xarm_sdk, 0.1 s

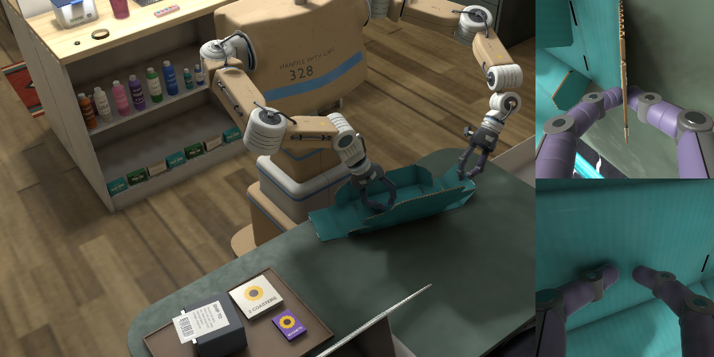R 423 -21 23, 28 36 -89, 32 84 44, 11, tips 0 -13 145, 0 14 147. L 496 211 45, 11 -70 -71, 23 71 -66, 0, tips 0 7 145, 0 -6 146. Base. Camera 1356 -911 1196, -67 38 -64, 55 83 -9
right.set_servo_cartesian([422.6, -20.9, 23.2, 153.7, 7.0, 156.0])
right.set_gripper_position(71)
right.move_thumb(0.0, -13.1, 145.4)
right.move_index(0.0, 14.1, 146.8)
left.set_servo_cartesian([495.9, 210.5, 44.6, -137.0, 13.6, 174.6])
left.set_gripper_position(0)
left.move_thumb(0.0, 7.1, 145.4)
left.move_index(0.0, -6.4, 146.3)
base.move(0.0, 0.0, 0.0)

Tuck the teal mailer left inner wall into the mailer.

right.set_servo_cartesian([422.6, -22.7, 19.1, 153.9, 7.1, 156.0])
right.set_gripper_position(151)
right.move_thumb(0.0, -25.6, 149.0)
right.move_index(0.0, 14.0, 147.0)
left.set_servo_cartesian([476.6, 215.7, 45.5, -138.3, 11.6, 176.8])
left.set_gripper_position(4)
left.move_thumb(0.0, -9.8, 136.4)
left.move_index(0.0, 19.4, 131.5)
base.move(0.1, 0.1, 0.0)
